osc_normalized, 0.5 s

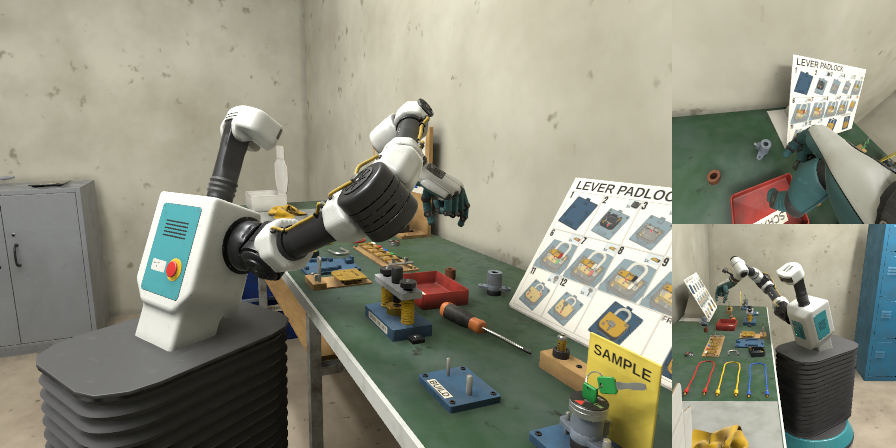R 400 -440 172, 28 5 -96, 20 -98 0, 32, tips 15 15 124, 15 79 125, 6 44 74, -10 40 66, -21 39 59. Base. Camera -550 -878 365, 77 61 -19, 62 -79 -2

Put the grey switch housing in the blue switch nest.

[0.161, -0.218, -0.180, 0.004, -0.124, -0.558, 0.34, 0.000, 0.000, 0.000, 0.000, 0.000, 0.000, 0.000, 0.000, 0.000, 0.000, 0.000, 0.000, 0.000, 0.000, 0.000, 0.000, 0.000, 0.000]
